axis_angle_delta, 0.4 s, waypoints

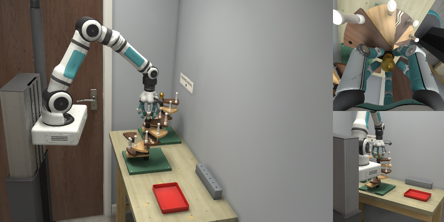R 497 227 282, 0 0 -100, -94 33 0, 43, tips 0 -30 146, 28 -9 146, 17 24 146, -17 24 146, -29 -10 146. Base. Camera 409 -1472 1017, 10 92 -38, 99 -8 7

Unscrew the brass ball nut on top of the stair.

position: 0.0 0.0 0.0; rotation: 0.01 0.00 -1.00 49.0; gripper: 4.6; thumb: 0.0 -0.1 0.0; index: 0.1 0.0 0.1; middle: 0.0 0.1 0.0; ring: -0.1 0.2 0.0; little: 0.1 0.1 0.0
base: 0.0 0.0 0.0
